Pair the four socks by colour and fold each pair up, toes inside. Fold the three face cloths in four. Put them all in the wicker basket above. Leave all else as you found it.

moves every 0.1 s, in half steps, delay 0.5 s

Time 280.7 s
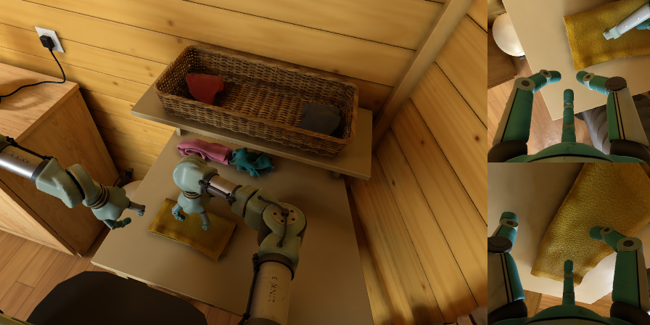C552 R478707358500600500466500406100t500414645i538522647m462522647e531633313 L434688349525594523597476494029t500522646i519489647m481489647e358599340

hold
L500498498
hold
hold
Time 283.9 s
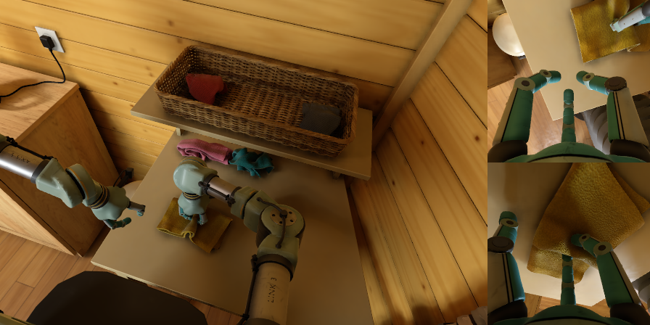C552 R478708358500600500466500406061t500412645i513505649m487505649e530634313 L434688349525594523597476494029t500522646i519489647m481489647e357599340

R502456492
R502452490502500498500
R502448490502500498500
R502448490502500498500
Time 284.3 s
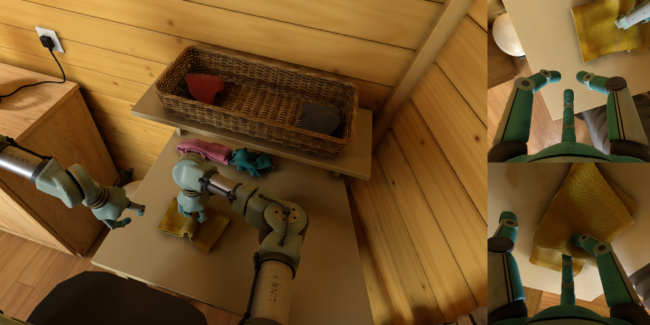C552 R478703358500600500466500406061t500412645i513505649m487505649e531631314 L434688349525594523597476494029t500522646i519489647m481489647e357599340

R502446490504500499500
R502446490
R502446490504500499500
R502448490
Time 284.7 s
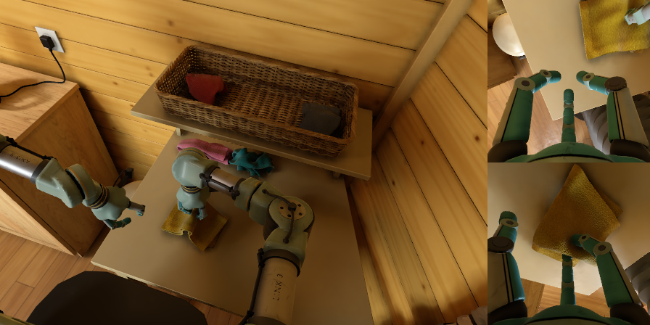C552 R478697358500600501466501406061t500412645i513505649m487504649e533627314 L434688349525594523597476494029t500522646i519489647m481489647e357599340

R502448490502500498500
R502452490502500498500
R502454490
R502460490502500500500
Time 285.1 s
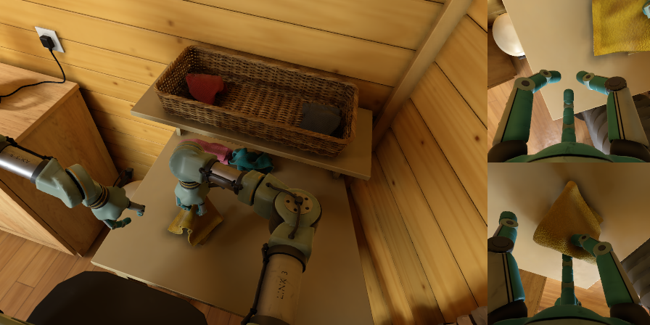C552 R479688356501600503466503406061t500412645i513505649m487504649e536621315 L434688349525594523597476494029t500522646i519489647m481489647e357599340

R502464490502500500500
R502470492
R501476494502500498500
R501484494
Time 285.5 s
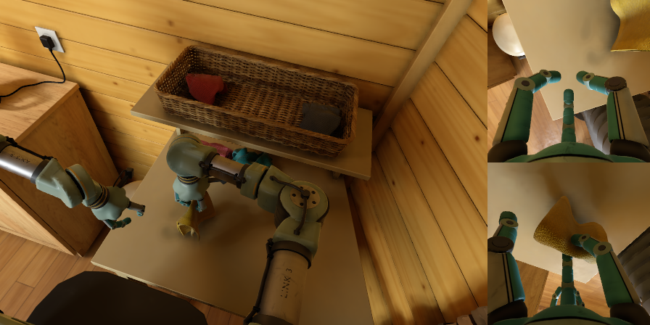C552 R479680355502600505466505406061t500412645i513505649m487504649e537614315 L434688349525594523597476494029t500522646i519489647m481489647e357599340

R501490496
hold
hold
hold
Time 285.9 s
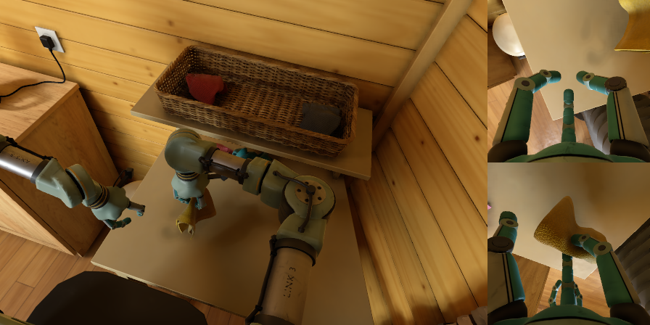C552 R479674354502600506466506406061t500412645i513505649m487504649e538610315 L434688349525594523597476494029t500522646i519489647m481489647e357599340

hold
hold
hold
hold
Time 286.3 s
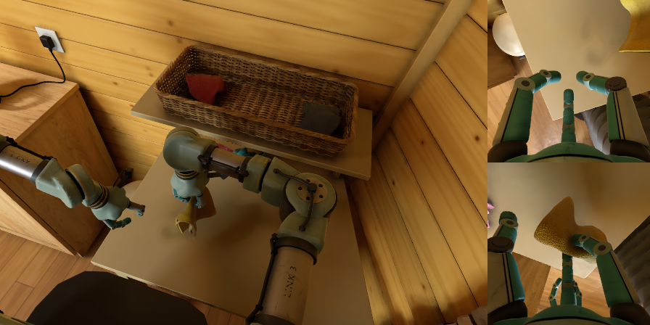C552 R479673354502600506466507406061t500412645i513505649m487504649e538608315 L434688349525594523597476494029t500522646i519489647m481489647e357599340

hold
hold
R503494497 L500494498
R503486497e500500500 L500486498e502490500
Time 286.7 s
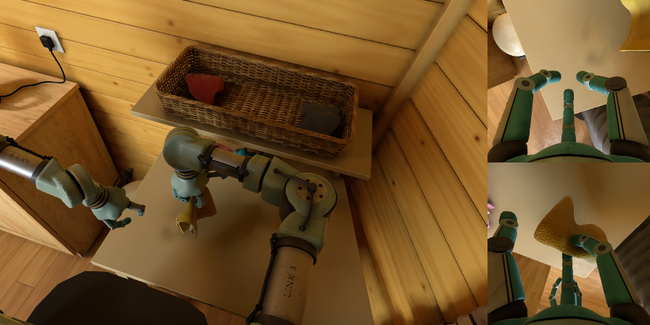C552 R479673354502600506466507406061t500412645i513505649m487504649e538608315 L434688349525594523597476494029t500522646i519489647m481489647e357599340

R503472497e500486500 L500472498e502476500
R501456496e500470500 L503456497e500460502
R500440498e500450500 L503440497e502448500
R500438498e500446500 L503436497e502444500
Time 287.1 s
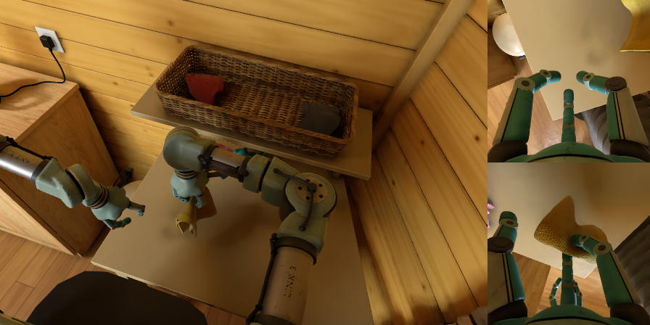C552 R479673354502600506466507406061t500412645i513505649m487504649e538608315 L434688349525594523597476494029t500522646i519489647m481489647e357599340

R500440498e498448500 L501440496e502446500
R501442496e498448500 L501442496e500444502
R501440496e498448500 L500442498e502444502
R501438496e500444500 L500438498e503442503
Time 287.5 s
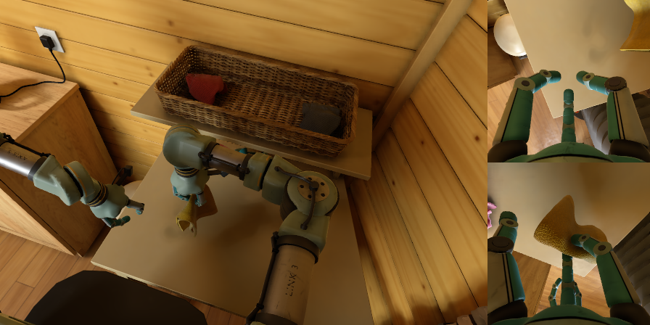C552 R479669354502600506466507406061t500412645i513505649m487504649e538606315 L434685349525594523597476494029t500522646i519489647m481489647e357596339

R501440496e500446500 L500440498e503442503
R500438498e500444500 L503438497e503440503
R500440498e498444500 L503440497e503442503
R500438498e498444500 L503438497e503442503
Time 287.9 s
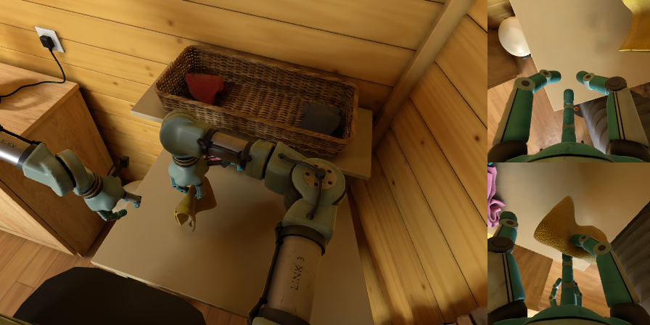C552 R479659354502600507466507406061t500412645i513505649m487504649e538596315 L434675349525594523597476494029t500522646i519489647m481489647e357586339

R503438497e500444500 L501438496e502442500
R503446497e500452500 L500446498e502448502
R503452497e500458500 L501452496e503454503
R501462496e498464500 L501462496e505462503
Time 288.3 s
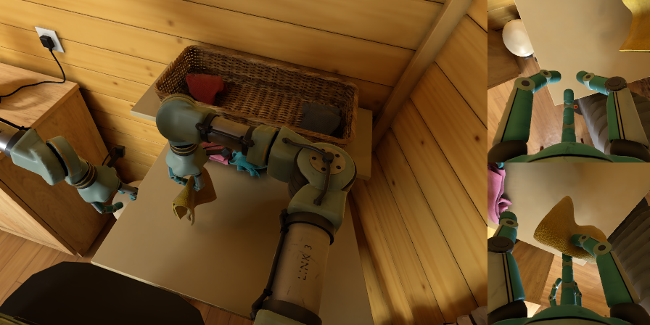C552 R479649354502600506466507406061t500412645i513505649m487504649e538586315 L434665349525594523597476494029t500522646i519489647m481489647e357576339

R500472498e498476500 L502472498e505472503
Re496490501
hold
L501496496
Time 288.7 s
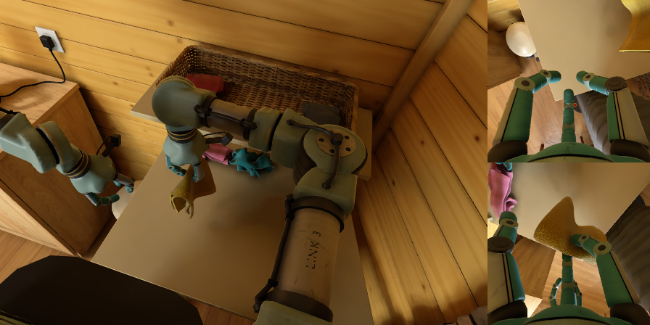C552 R479640354502600507466507406061t500412645i513505649m487504649e538577315 L434655349525594523597476494029t500522646i519489647m481489647e357567339

hold
hold
hold
hold
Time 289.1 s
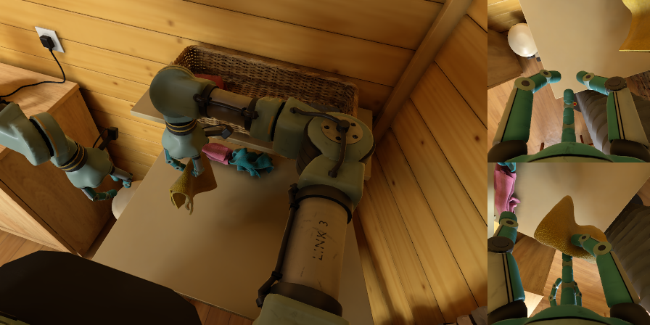C552 R479635354502600506466507406061t500412645i513505649m487504649e538572315 L434650349525594523597476494029t500522646i519489647m481489647e357562340

hold
hold
hold
hold
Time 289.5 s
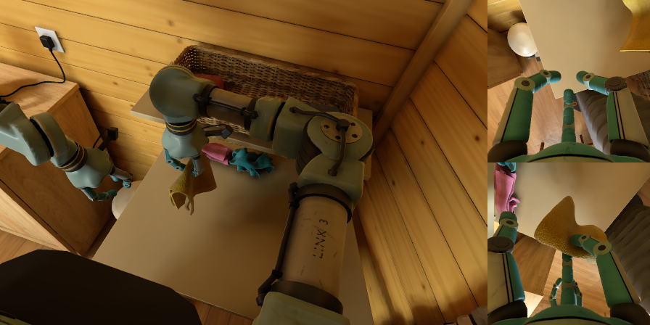C552 R479635354502600506466507406061t500412645i513505649m487504649e538571315 L434651349525594523597476494029t500522646i519489647m481489647e358561340

hold
R503490497502500500500
R503482497
R505468497504498501500
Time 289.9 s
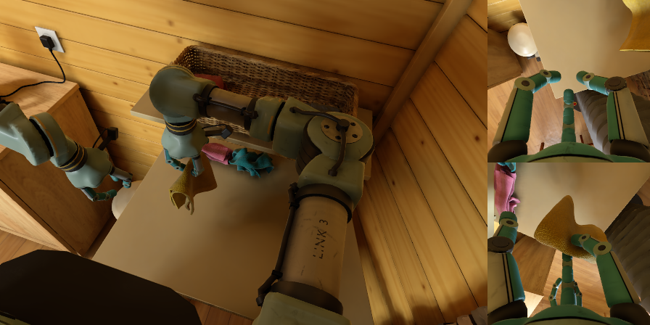C552 R479635354502600506466507406061t500412645i513505649m487504649e538571315 L434650349525594523597476494029t500522646i519489647m481489647e357561340

R505456497504498501500
R507440497506498501500
R509430498508500502500
R511420496510500502500
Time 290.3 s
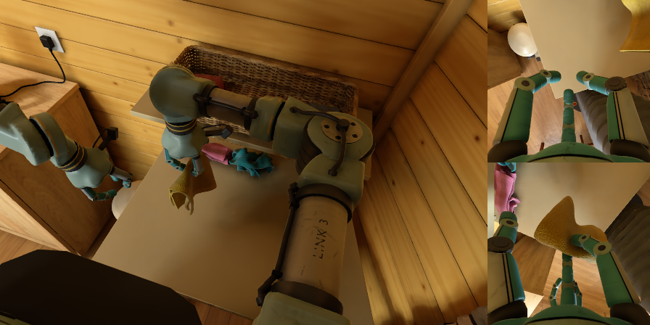C552 R479635354502600506466507406061t500412645i513505649m487504649e538571315 L434650349525594523597476494029t500522646i519489647m481489647e357561340

R513412497510498502500
R513406497512498503500
R513402499512498503500
R513402499514498503500
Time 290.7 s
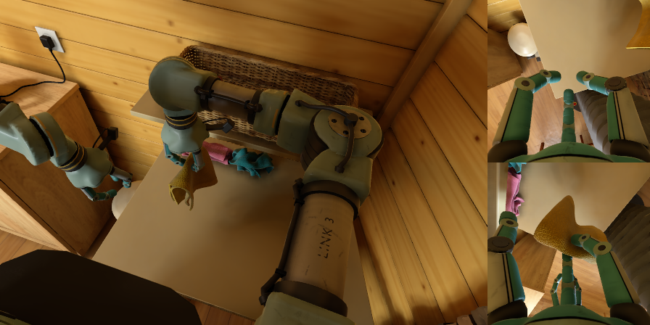C552 R479629354502600509467509406061t500412645i513505649m487504649e540567314 L434650349525594523597476494029t500522646i519489647m481489647e357561340

R513400499514498503500
R515404499514498503500
R516408499514498503500
R516416499514498503500
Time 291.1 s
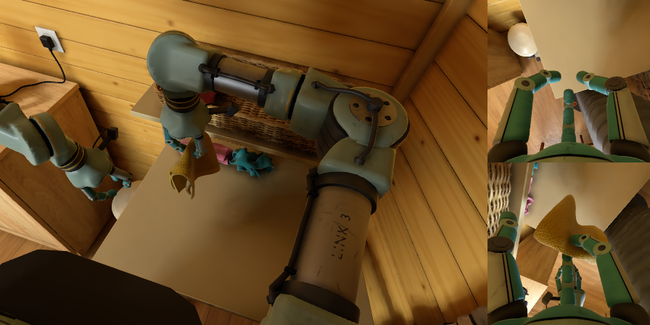C552 R481616354501599514467514407061t500412645i513505649m487504649e543558312 L434650349525594523597476494029t500522646i519489647m481489647e357561340

R516426501514498503500
R518438502514498503500
R518448504514498503500
R518460510515500505500
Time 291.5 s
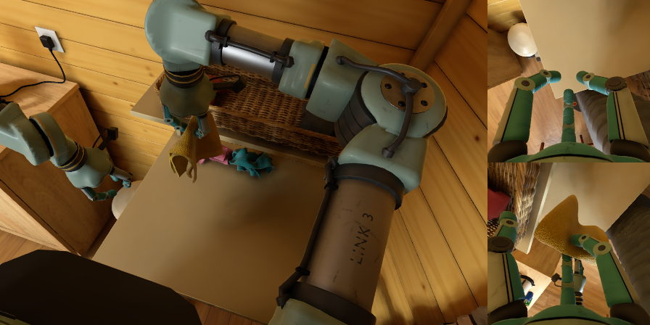C552 R483600355499598522468520408061t500412645i512505649m487504649e546548309 L434650349525594523597476494029t500522646i519489647m481489647e357561340

R521468519515502507500
R524474532514502509500
R530478543514502511500
R533478556515502514500
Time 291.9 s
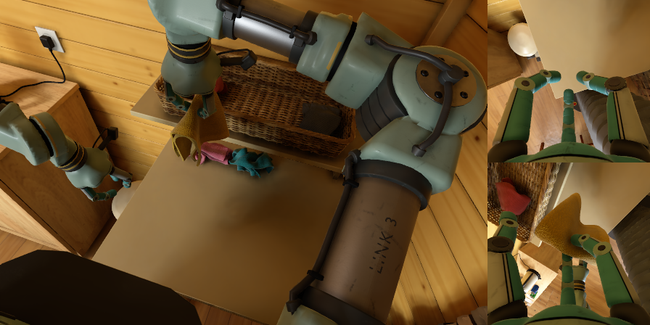C552 R485587356497596529468527409061t500412645i512505649m487504649e549541305 L434650349525594523597476494029t500522646i519489647m481489647e357561340

R535480565516504512500i495499498
R536482571516504512500
R535484575516504512500
R533488573516502512500
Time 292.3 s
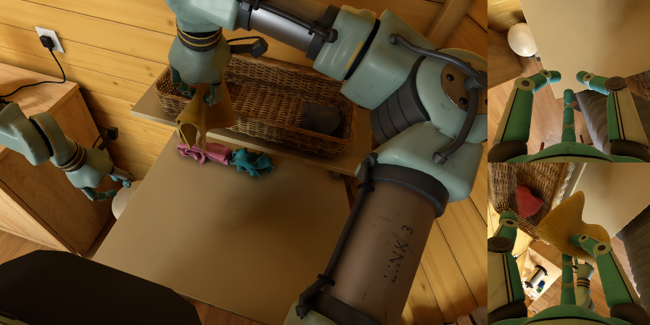C552 R488582359494593537467533412060t500412645i512505649m487505649e552541303 L434650349525594523597476494029t500522646i519489647m481489647e357561340

R532492570516502512500
R530496568512502511500
R530500568510502512500
R530504570507502514500
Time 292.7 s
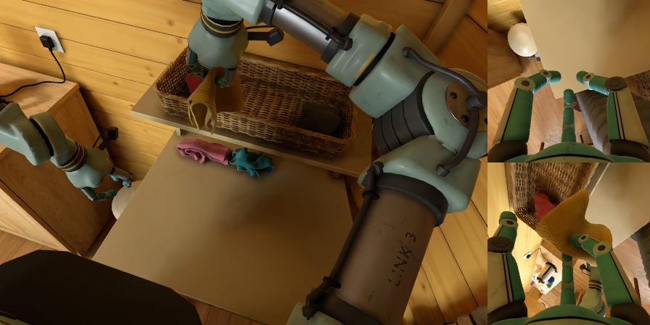C552 R493578370488589545463538415060t500412645i512505649m487505649e555546303 L434650349525594523597476494029t500522646i519489647m481489647e357561340

R532510570507500514500
R531512572508500512500
R532514570508500512500
R527518565506502511500
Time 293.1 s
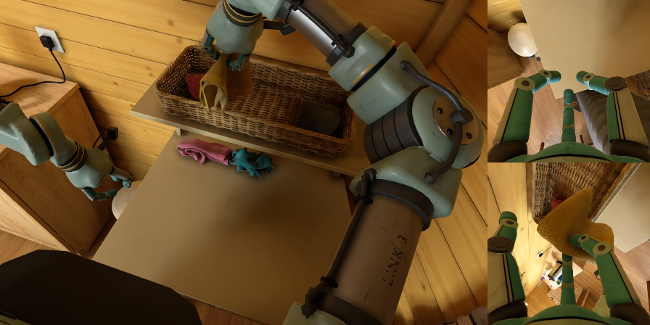C552 R498577383483584552460542419060t500412645i512505649m487505649e555552305 L434650349525594523597476494029t500522646i519489647m481489647e357561340

R525518556506502511500
R519522543504502509500
R516520530505502507500
R511524515505500507500
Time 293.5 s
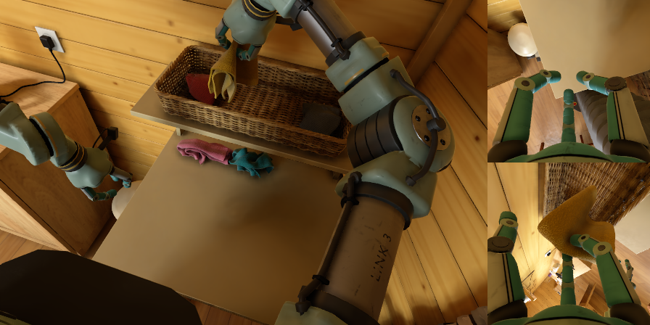C552 R503579395477581554456541420060t500412645i512505649m487505649e552558308 L434650349525594523597476494029t500522646i519489647m481489647e357561340

R507528506503500507500
R508534502503500507500
R506540499501500506500
R504544499
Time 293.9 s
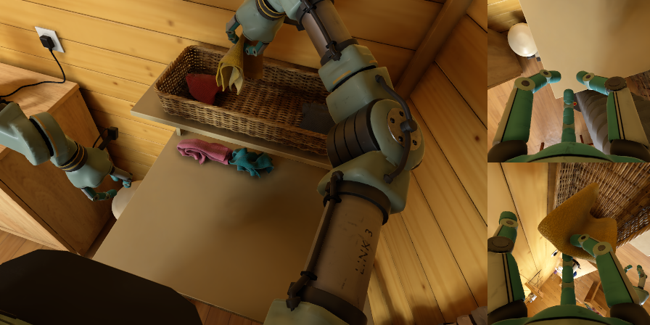C552 R507582406472578557453540421060t500412645i512504648m487505649e547562311 L434650349525594523597476494029t500522646i519489647m481489647e357561340

R503546497501498504500
R501542496501498504500
R503538497
R501528496
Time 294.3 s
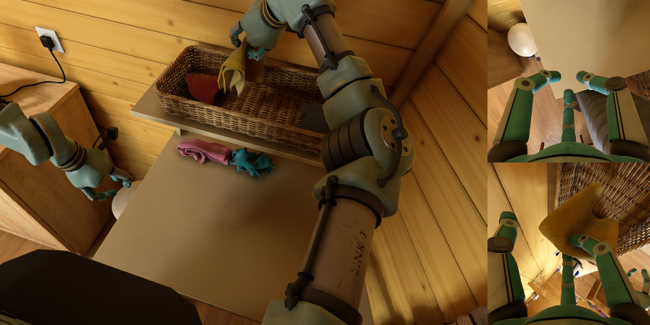C552 R508587409470576558452540422060t500412645i512504648m487505649e547566311 L434650349525594523597476494029t500522646i519489647m481489647e357561340

R503520497500500502500
R501510496
hold
hold
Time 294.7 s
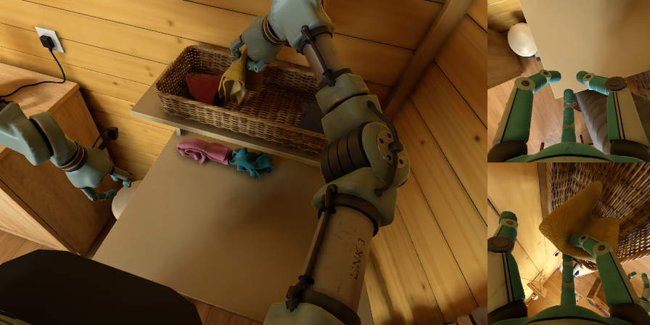C552 R509595409467575558451539422060t500412645i512504648m487505649e548572310 L434650349525594523597476494029t500522646i519489647m481489647e357561340

hold
hold
hold
hold
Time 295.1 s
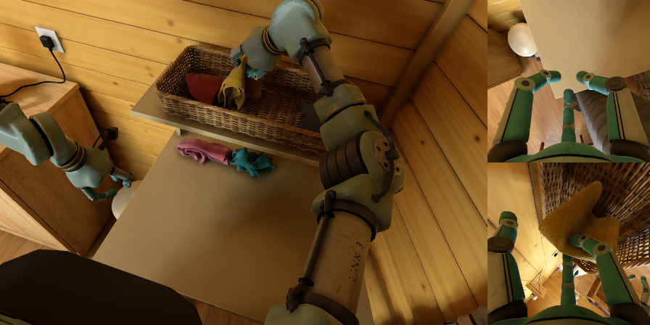C552 R509599409466575557451538422060t500412645i512504648m487505649e549575310 L434650349525594523597476494029t500522646i519489647m481489647e357561340

R501496494
hold
hold
hold
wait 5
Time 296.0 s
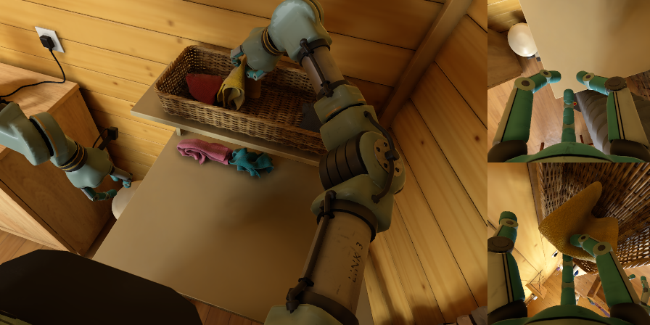C552 R509599409466575557451538422060t500412645i512504648m487505649e549575310 L434650349525594523597476494029t500522646i519489647m481489647e357561340

hold
R501500494
R501502494500500502500
R503508495498498502500
R505512495497498503500
R505516495495496503500
R505516495
R507514495497496503500
R508512493497498503500
R510510492
R512506492
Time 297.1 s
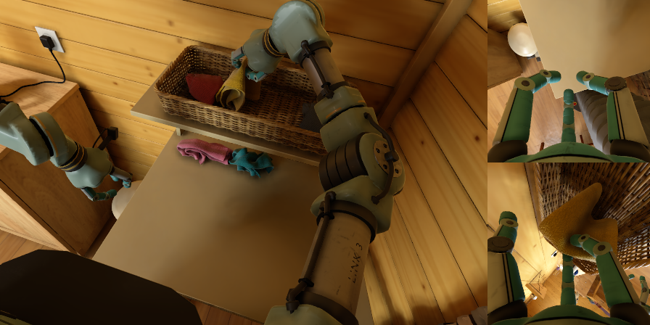C552 R509601409465575557451537421060t500412645i512504648m487505649e549576310 L434650349525594523597476494029t500522646i519489647m481489647e357561340

R516504491
R521502490
R523502489
R525500487
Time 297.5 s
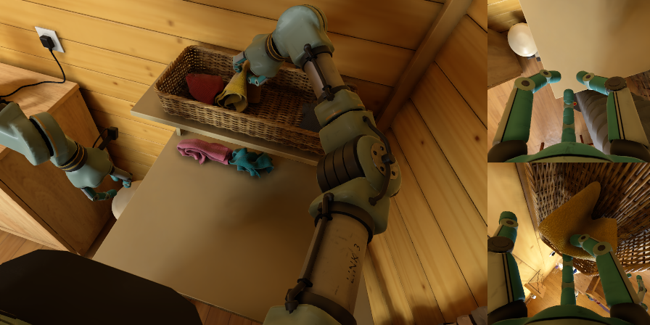C552 R510604409463575554452534419060t500412645i512504648m487505649e548577310 L434650349525594523597476494029t500522646i519489647m481489647e357561340

R525500487
R527500487
R527502487
R527502489
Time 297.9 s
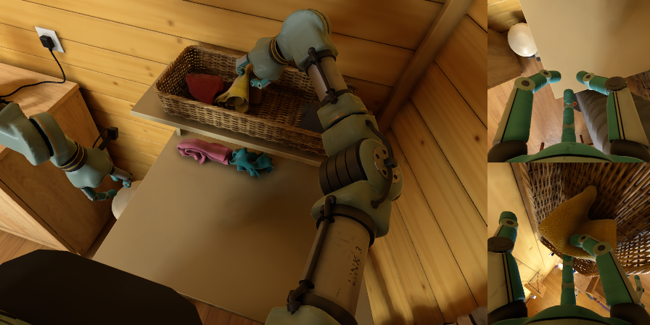C552 R512605408462575554452534419060t500412645i512504648m487505649e550578309 L434650349525594523597476494029t500522646i519489647m481489647e357561340

R525504489
R525506489
R525508487500498500500
R527508487500498502500
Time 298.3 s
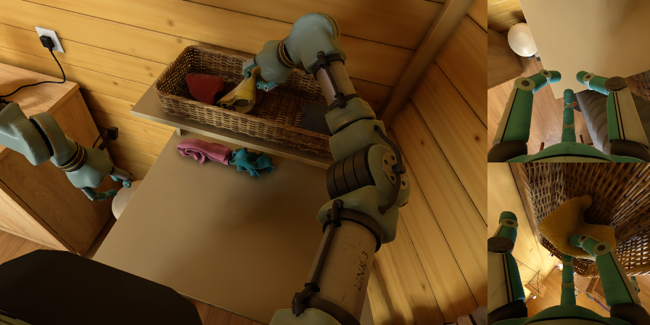C552 R516606407462575554452534419060t500412645i512504648m487505649e552579307 L434650349525594523597476494029t500522646i519489647m481489647e357561340

R527510489
R527510489497498503500
R523510489
R521508490
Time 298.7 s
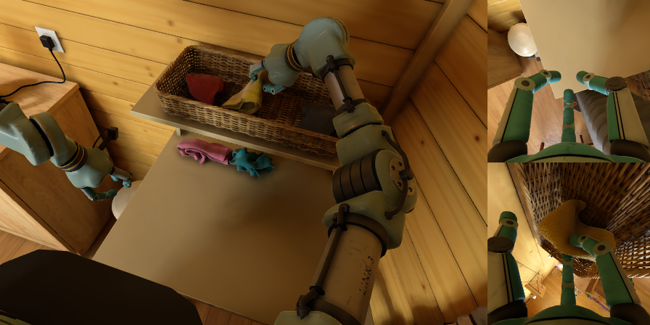C552 R521607406462575554452533419060t500412645i512504648m487505649e554580306 L434650349525594523597476494029t500522646i519489647m481489647e357561340

R516506491498498502500
R512504492
hold
hold
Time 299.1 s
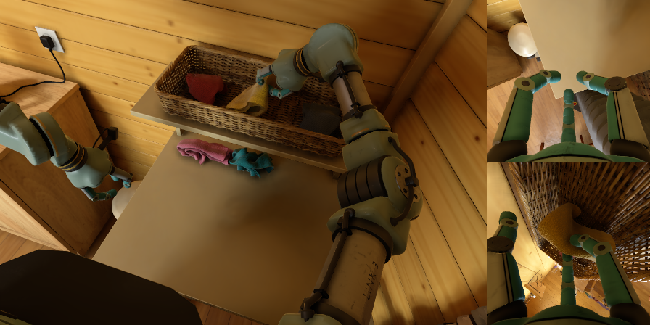C552 R525609404461575553452533418060t500412645i512504648m487505649e556581305 L434650349525594523597476494029t500522646i519489647m481489647e357561340

hold
hold
R499490496
R497484497502502500500
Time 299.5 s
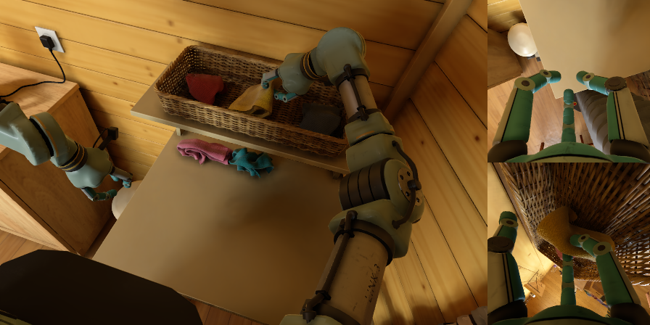C552 R528611403460576551453531417060t500412645i512504648m487505649e557582304 L434650349525594523597476494029t500522646i519489647m481489647e357561340

R495474497
R492468498502502498500
R490458498502502498500
R488454497504502499500
R486450499504502499500
